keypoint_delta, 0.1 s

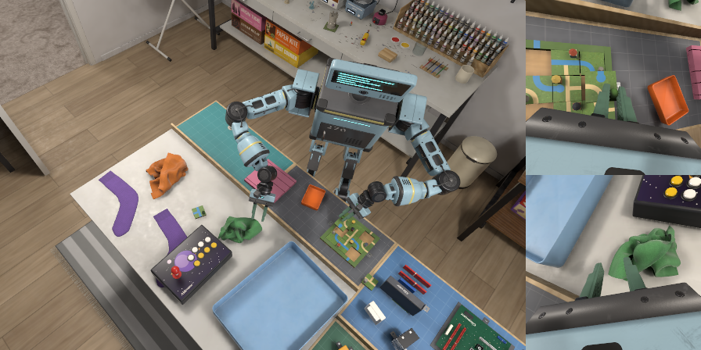R 61 1514 796, -16 75 -64, -97 -1 23, 36. L 461 1535 821, -56 81 -19, -51 -15 85, 14. Base. Camera 1624, 5 83 56, 100 -5 0

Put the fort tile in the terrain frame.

R439499514515500503513500492 L500499500507502488493498510 B500500500
